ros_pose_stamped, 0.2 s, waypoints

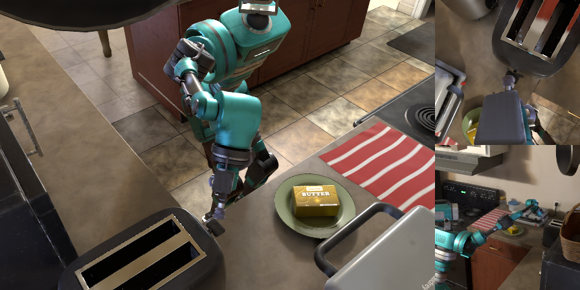R 589 -539 191, 36 -50 -79, -79 -62 4, 40. Camera 907 -781 754, -57 43 -70, 60 80 0
pose: {position: {x: 0.5892, y: -0.5394, z: 0.1912}, orientation: {x: 0.853, y: -0.408, z: 0.284, w: 0.157}}
gripper: {position: 0.0400}

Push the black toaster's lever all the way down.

pose: {position: {x: 0.5897, y: -0.5388, z: 0.1892}, orientation: {x: 0.853, y: -0.408, z: 0.284, w: 0.157}}
